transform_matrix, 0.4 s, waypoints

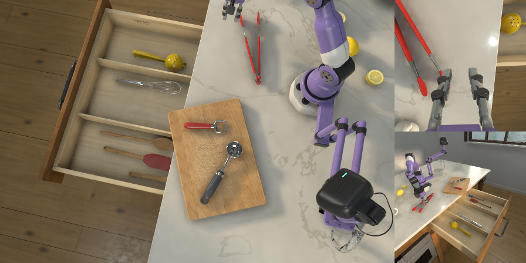R 324 -186 252, 2 17 -99, 100 1 2, 27. Camera 296 452 1161, 6 -24 -97, -98 -21 -1
matrix: -0.017 1.000 0.022 0.324 0.986 0.013 0.168 -0.186 0.167 0.025 -0.986 0.252; gripper: 0.027

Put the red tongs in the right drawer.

matrix: -0.267 0.957 -0.116 0.257 0.934 0.287 0.212 -0.212 0.237 -0.052 -0.970 0.251
